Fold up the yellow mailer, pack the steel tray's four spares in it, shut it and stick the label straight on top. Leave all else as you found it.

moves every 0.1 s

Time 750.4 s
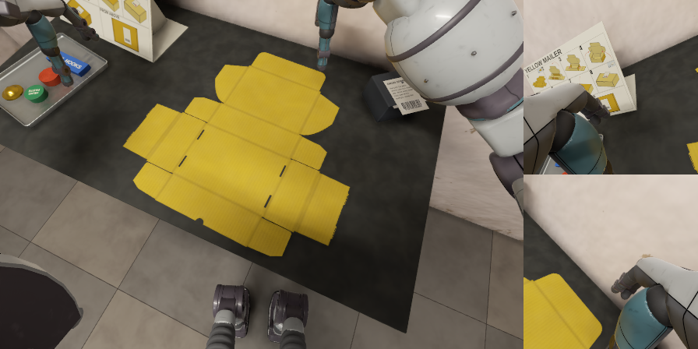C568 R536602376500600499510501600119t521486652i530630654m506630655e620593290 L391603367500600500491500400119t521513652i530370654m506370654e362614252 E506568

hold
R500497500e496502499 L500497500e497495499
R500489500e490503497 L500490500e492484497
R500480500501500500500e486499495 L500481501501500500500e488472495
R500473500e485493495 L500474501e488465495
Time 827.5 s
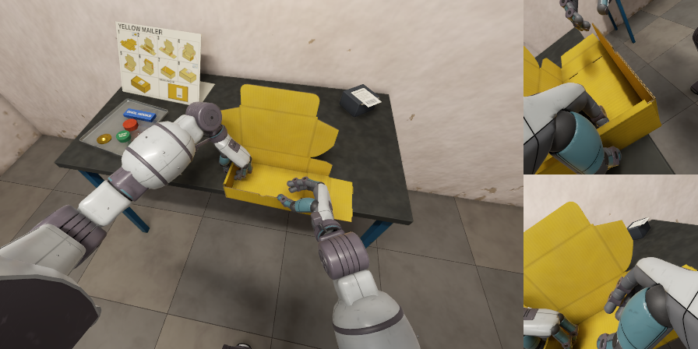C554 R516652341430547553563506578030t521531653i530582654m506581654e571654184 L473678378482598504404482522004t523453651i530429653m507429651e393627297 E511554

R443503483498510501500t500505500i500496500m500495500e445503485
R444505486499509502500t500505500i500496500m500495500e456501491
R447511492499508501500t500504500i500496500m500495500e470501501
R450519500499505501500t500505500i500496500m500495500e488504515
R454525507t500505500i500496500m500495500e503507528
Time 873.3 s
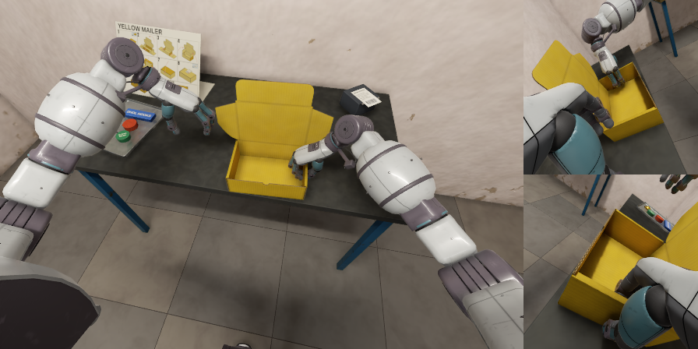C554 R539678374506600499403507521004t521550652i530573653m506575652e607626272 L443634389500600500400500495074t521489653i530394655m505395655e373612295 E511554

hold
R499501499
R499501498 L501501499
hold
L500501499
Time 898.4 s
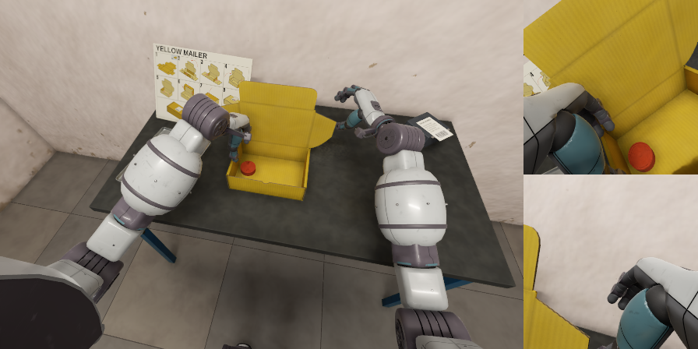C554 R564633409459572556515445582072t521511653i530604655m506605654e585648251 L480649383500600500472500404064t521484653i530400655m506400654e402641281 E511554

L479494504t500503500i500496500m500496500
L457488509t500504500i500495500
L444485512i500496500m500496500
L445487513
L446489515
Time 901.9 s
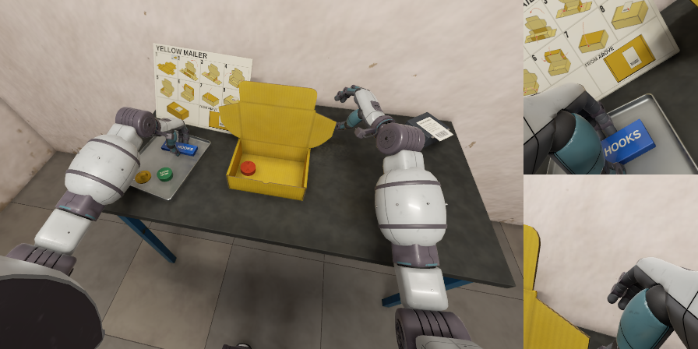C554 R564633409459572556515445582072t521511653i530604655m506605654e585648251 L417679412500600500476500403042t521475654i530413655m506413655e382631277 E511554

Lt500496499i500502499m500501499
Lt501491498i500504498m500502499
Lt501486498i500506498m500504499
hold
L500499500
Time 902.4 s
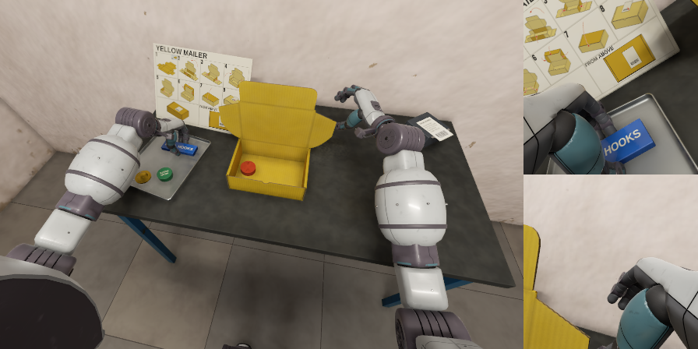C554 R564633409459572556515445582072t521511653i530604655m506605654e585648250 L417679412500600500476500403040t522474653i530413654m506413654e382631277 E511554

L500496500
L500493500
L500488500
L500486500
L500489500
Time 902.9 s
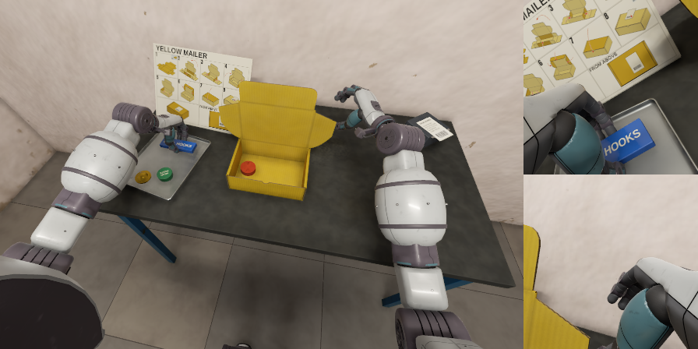C554 R564633409459572556515445582072t521511653i530604655m506605654e585648251 L417674412500600500476500403040t522474653i530413654m506413654e381630278 E511554

hold
hold
hold
L500479500
L500459500
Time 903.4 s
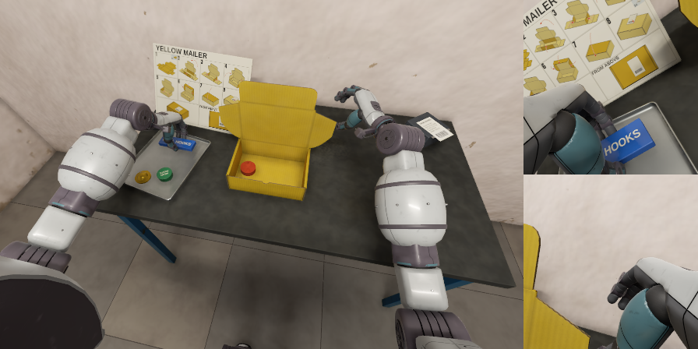C554 R564633409459572556515445582072t521511653i530604655m506605654e585648250 L417668412500600500476500403040t522474653i530413654m506413654e380629278 E511554

L500447501
L501450498500502500500e492489510
L507451495500506500500
L513454491499510500500
L518465487499515500500
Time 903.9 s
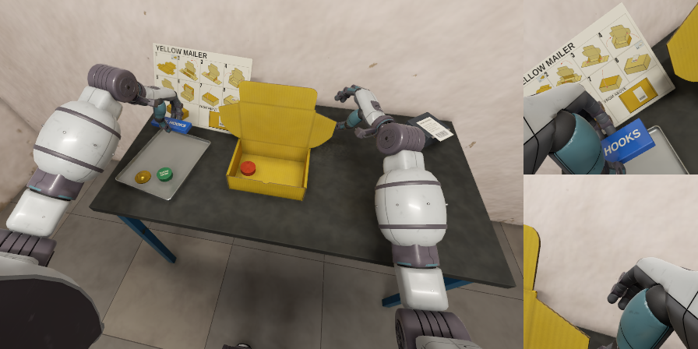C554 R564633409459572556515445582072t521511653i530604655m506605654e585648250 L421643409500600500466500406040t522474653i530413654m506413654e375623283 E511554

L522478484500518500500
L524489482500519500500
L525494482499519499500
L526498482499519499500
L527501483500519500500
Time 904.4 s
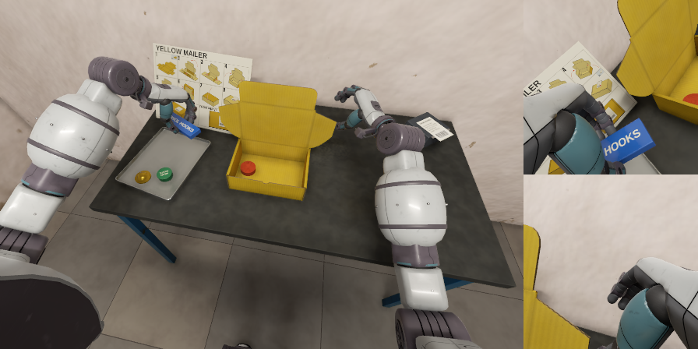C554 R564633409459572556515445582072t521511653i530604655m506605654e585648250 L434639400500600500437500423040t522474653i530413654m506413654e372619284 E511554

L530502483500519500500
L534502483499519499500
L540503483499519499500
L544504484500519499500
L549506485500518500500e522509513
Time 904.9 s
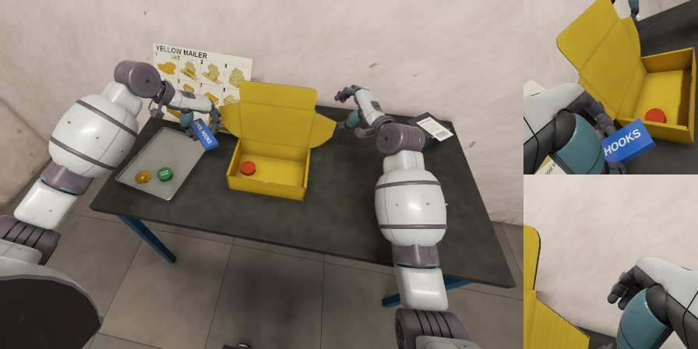C554 R564633409459572556515445582072t521511653i530604655m506605654e585648250 L454640392500600501414500449040t522474653i530413654m506413654e376620288 E511554

L552507486500517500500e526511515
L554507486499516499500
L554507487499515499500
L554506488500514500500
L554507489500514500500
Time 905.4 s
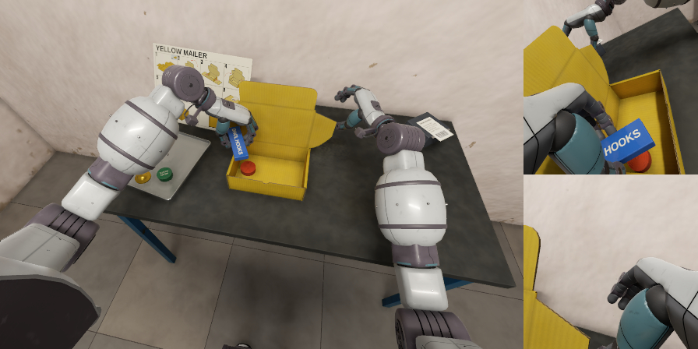C554 R564633409459572556515445582072t521511653i530604655m506605654e585648250 L482644385499600500403499475040t522474653i530413654m506413654e390625297 E511554

L555508488500514499500
L555507488500515499500
L554507488500515500500
L552508489500514500500e539506515
L547516490500512500500
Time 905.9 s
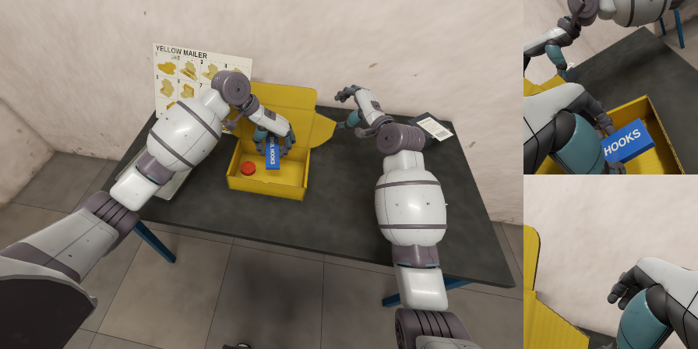C554 R564633409459572556515445582072t521511653i530604655m506605654e585648250 L510649379500600500400500501040t522474653i530413654m506413654e409628306 E511554

L539525492500510499500
L524535497500506499500
L511541500
L503544502
L500542502t500489499m501505499
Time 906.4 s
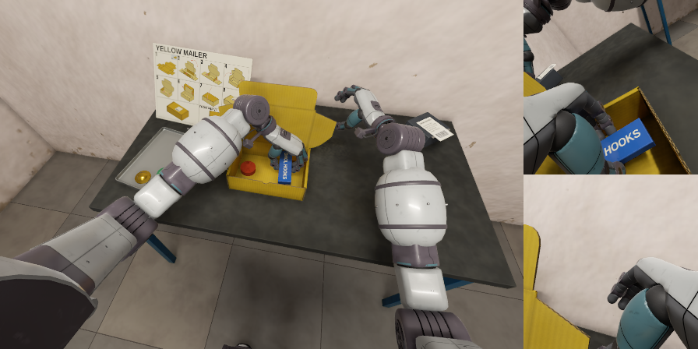C554 R564633409459572556515445582072t521511653i530604655m506605654e585648250 L520670378500600499400500509040t522474653i530413654m506413654e419632305 E511554

L499535502501500500500
L500526501
L500515500
hold
hold
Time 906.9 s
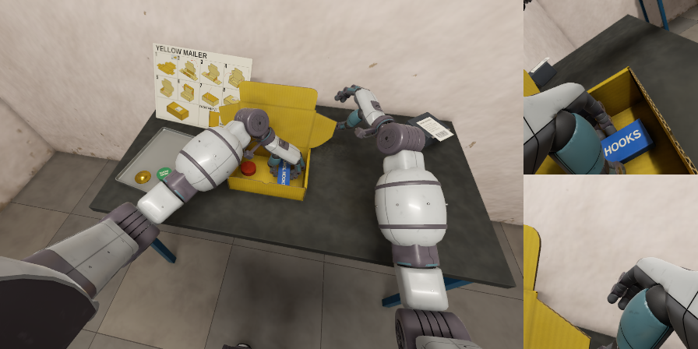C554 R564633409459572556515445582072t521511653i530604655m506605654e585648250 L519679378500600500400500509040t521474654i530414654m506413654e420634302 E511554

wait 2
Lt500494499i500503499m500502499
Lt500501500i500501500m500501500
Li500499500m500499500
hold
Lt500500499i500499500m500499500
Lt500501500i500498500m500498500
Lt500505500i500495500m500494500
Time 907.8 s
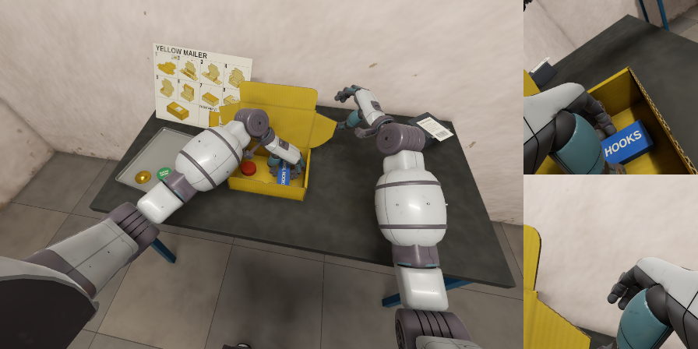C554 R564633409459572556515445582072t521511653i530604655m506605654e585648250 L519679378500600500400500509044t521476653i530412654m506411654e420634302 E511554

Li500494500m500492500
Lt500502500m500492500
Lm499495500
L500489499t500499500
L500470498
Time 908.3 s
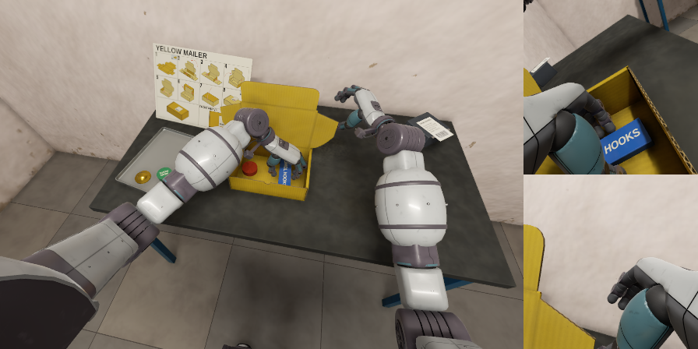C554 R564633409459572556515445582072t521511653i530604655m506605654e585648250 L519679378500600500400500509055t521480653i530406654m506403654e420634302 E511554

L500454498
L499450497m500501500
L492453499499499500500m500503500
L482457502499497500500
L481469502
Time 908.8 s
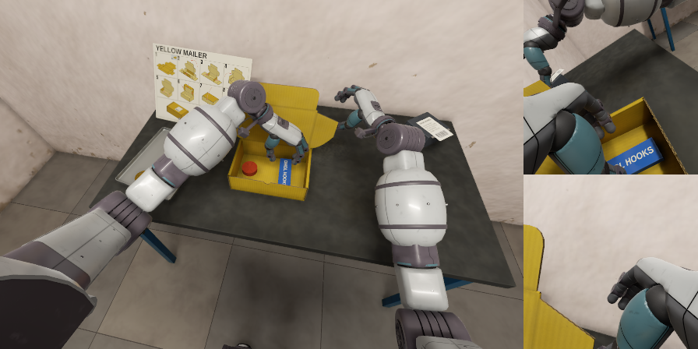C554 R564633409459572556515445582072t521511653i530604655m506605654e585648250 L516653378500600500400500507054t521479654i530406654m505405654e415629307 E511554

L489485502
hold
L501500500
hold
L488498503500497500500t500503500i500496500m500497500
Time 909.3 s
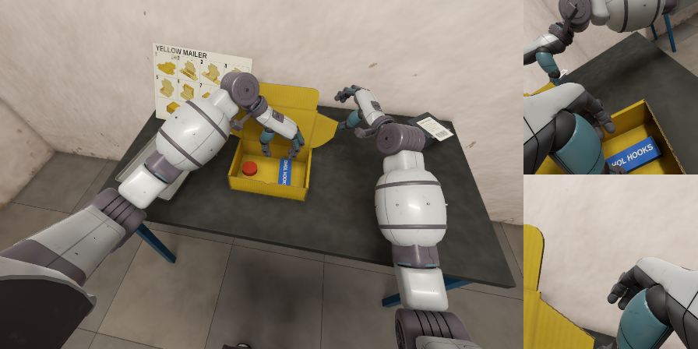C554 R564633409459572556515445582072t521511653i530604655m506605654e585648250 L513649378500600500400500506053t521479654i530406654m505405654e413628308 E511554

L467494507500494500500t500507500i500493500m500493500
L450492511500491500500t500510500i500490500m500490500e468496487
L444492512500490500500t500511500i499489500m500489500e466495485
L445493512500490500500e466494485
L446492512500491500500e466492486
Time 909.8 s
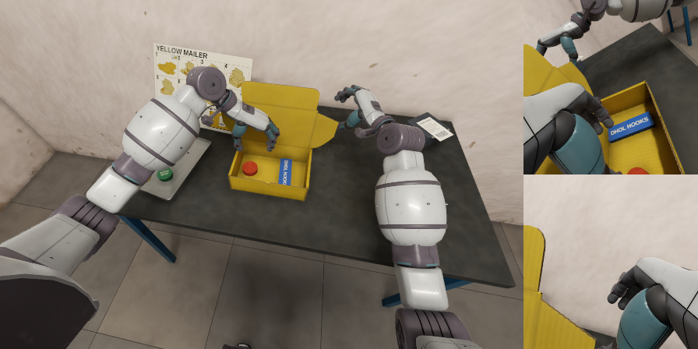C554 R564633409459572556515445582072t521511653i530604655m506605654e585648251 L490646383500600500400500491078t521491654i530393655m505393655e398625302 E511554

L446493512500491501500e468491487
L446493512500490501500
L446493512500490500500
L445493511500490500500
L445494508500489501500
